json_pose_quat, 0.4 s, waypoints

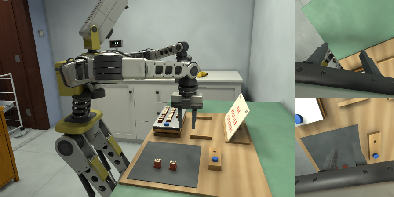R 493 -230 112, 0 0 -100, 100 -9 -1, 37. L 454 325 158, 0 0 -100, 71 -71 0, 80. Base. Camera 505 -1027 448, -19 94 -28, 98 18 -5
{"right": {"position": [0.493, -0.230, 0.112], "rotation": [0.003, -0.737, -0.676, 0.000], "gripper": 0.037}, "left": {"position": [0.454, 0.325, 0.158], "rotation": [0.001, 0.924, 0.383, 0.001], "gripper": 0.080}, "base": [0.000, 0.000, 0.000]}

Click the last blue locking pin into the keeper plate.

{"right": {"position": [0.578, -0.323, 0.087], "rotation": [0.000, -0.737, -0.676, -0.001], "gripper": 0.040}}
